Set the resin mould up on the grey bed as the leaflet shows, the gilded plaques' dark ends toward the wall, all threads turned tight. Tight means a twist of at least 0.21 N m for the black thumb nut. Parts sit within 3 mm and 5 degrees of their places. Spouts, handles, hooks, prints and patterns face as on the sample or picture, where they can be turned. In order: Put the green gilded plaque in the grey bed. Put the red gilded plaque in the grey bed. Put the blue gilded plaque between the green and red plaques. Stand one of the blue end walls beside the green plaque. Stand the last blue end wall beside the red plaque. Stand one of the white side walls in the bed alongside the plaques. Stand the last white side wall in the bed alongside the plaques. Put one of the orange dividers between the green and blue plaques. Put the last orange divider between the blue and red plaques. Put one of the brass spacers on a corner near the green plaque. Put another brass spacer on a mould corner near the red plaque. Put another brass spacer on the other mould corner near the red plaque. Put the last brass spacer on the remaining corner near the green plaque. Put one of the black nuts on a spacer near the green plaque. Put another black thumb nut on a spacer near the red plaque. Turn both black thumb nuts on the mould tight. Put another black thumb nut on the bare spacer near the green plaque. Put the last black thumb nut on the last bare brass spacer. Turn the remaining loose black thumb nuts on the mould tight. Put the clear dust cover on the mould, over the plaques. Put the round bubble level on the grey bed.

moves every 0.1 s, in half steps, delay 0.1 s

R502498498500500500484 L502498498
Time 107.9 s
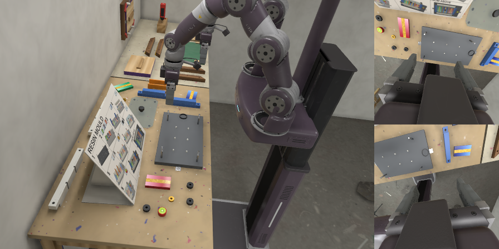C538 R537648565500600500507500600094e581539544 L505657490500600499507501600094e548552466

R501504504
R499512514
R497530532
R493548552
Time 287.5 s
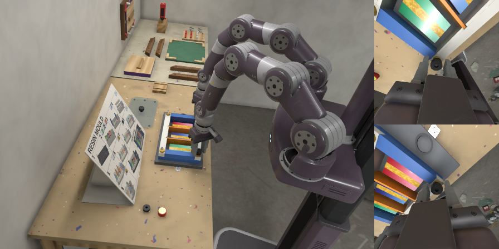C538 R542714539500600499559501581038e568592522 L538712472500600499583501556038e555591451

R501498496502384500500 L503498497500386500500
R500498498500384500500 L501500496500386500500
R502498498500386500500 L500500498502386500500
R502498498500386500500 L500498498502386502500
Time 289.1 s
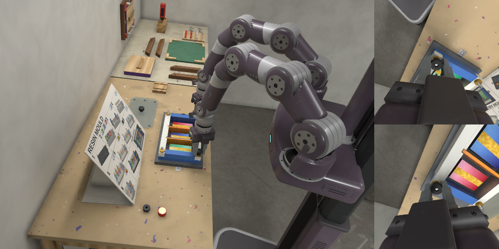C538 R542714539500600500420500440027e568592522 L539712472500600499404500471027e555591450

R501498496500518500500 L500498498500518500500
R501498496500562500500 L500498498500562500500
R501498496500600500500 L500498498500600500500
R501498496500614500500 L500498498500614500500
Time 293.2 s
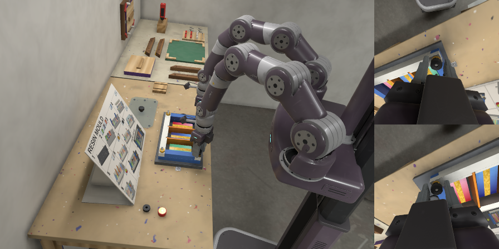C538 R542714538500600500470500405037e568593521 L539713471500600499439499420037e555591450

R500498498500482500500 L502500498500482500500
R500498498500438500500 L502500498500438500500
R500498498500400500500 L501498496500400500500
R502496498500386500500 L501498496500388502500
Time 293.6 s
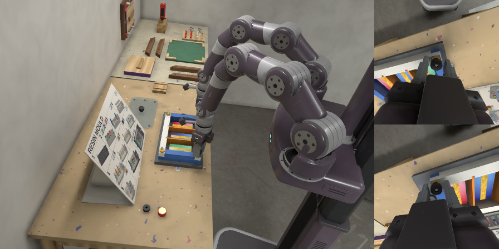C538 R542714538500600499490499400037e568593521 L539713472500600499457499410037e555591450

R502496498500386500500 L502498498500386502500
R500498498500386500500 L502498498502384500500
R500498498500384502500 L502498498502384500500
R500498498500384502500 L500498498500386500500
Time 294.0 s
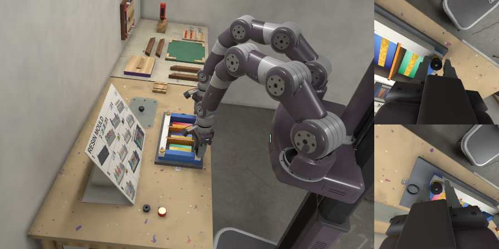C538 R542714538500600500569499428037e568593521 L539713472500600499541499409037e555591450

R500498498500386500500 L500498498500386500500
R503498497502386500500 L501498496500386500500
R503498497502384500500 L500498498500384502500
R500496498500384500500 L500498498500384502500
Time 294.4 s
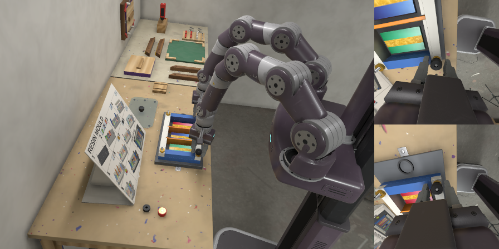C538 R542714538500600500600500506037e568593521 L539713472500600499596500472037e555591450

R500496498500386500500 L502498498502386500500
R502498498500386500500 L502498498502386500500
R503498497500386500500 L500500498500384500500
R500498498500386500500 L500500498500384500500
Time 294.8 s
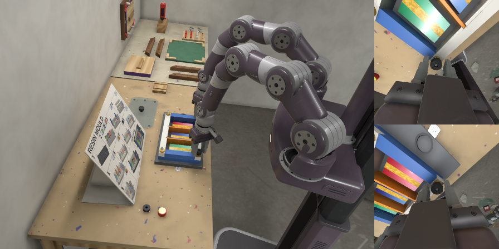C538 R542714538500600499559501580037e568593521 L539713472499600499583501555037e556591450

R500498498502384500500 L501498496502386500500
R500498498502384500500 L503498497502386500500
R503498497500386500500 L503498497500386500500
R503498497500386500500 L500498498500386502500
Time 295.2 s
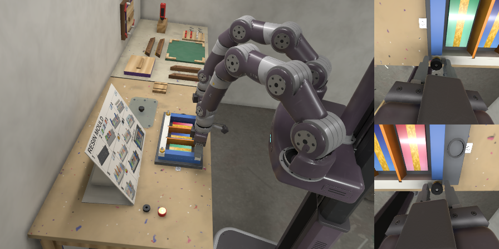C538 R542714538500600500477500597037e568593521 L539713472500600499511501599037e555591450

R500498498502386500500 L500498498500384502500
R500496498502384500500 L502498498502384500500
R500496498500384500500 L502498498502386500500
R500498498500386500500 L500498498500386500500
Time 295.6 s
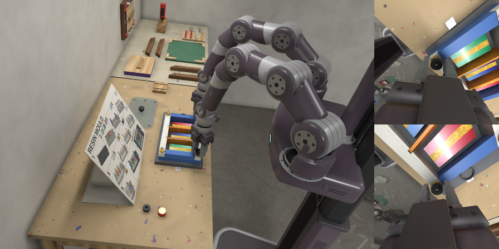C538 R542714538500600500411500545037e568593521 L539713472500600499431501572037e556592450

R500498498500386500500 L500498498500386502500
R502498498500386500500 L500498498502384502500
R502498498500404502500 L502498498502402500500
R500498498502448502500 L501498496500448500500
